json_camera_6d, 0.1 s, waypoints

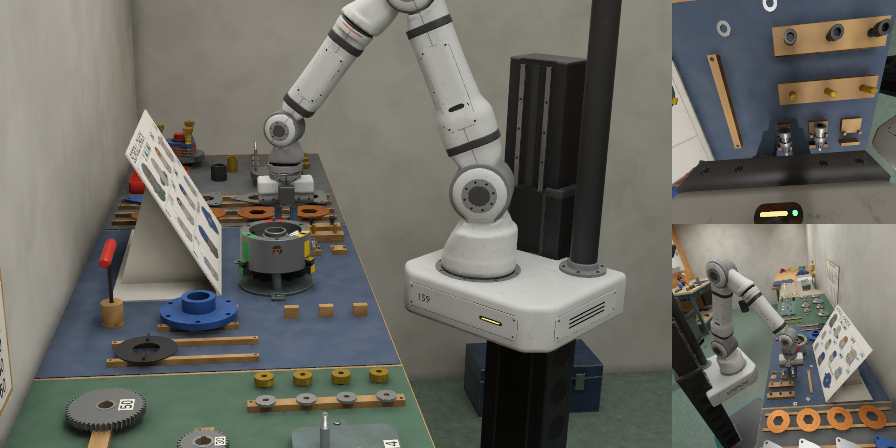R -102 22 1908, 0 96 30, 99 -3 10, 17. Base. Camera 611, 1 -96 -29
{"arm": {"position": [-0.102, 0.022, 1.908], "rotation": [-0.107, -0.294, 0.950, 0.994, -0.030, 0.103], "gripper": 0.017}, "base": [0.000, 0.000, 0.000]}

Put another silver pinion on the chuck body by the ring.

{"arm": {"position": [-0.146, 0.000, 1.875], "rotation": [-0.374, -0.272, 0.887, 0.928, -0.107, 0.358], "gripper": 0.000}, "base": [0.000, 0.000, 0.000]}
